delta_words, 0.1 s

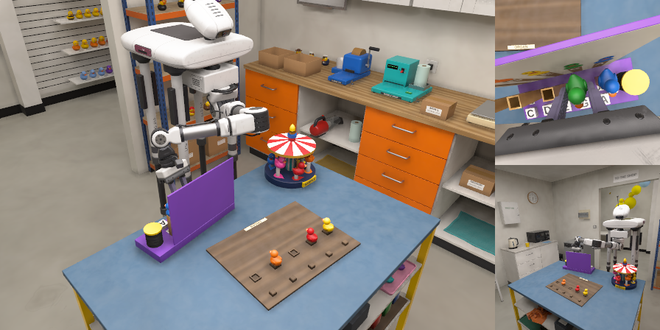R -241 822 1149, 29 93 -23, -63 0 -78, 36. Base. Camera 1846, 0 52 86, 100 0 0

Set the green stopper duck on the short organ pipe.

R left 1 down 1 away 1 cw 1 close 6 B500500500
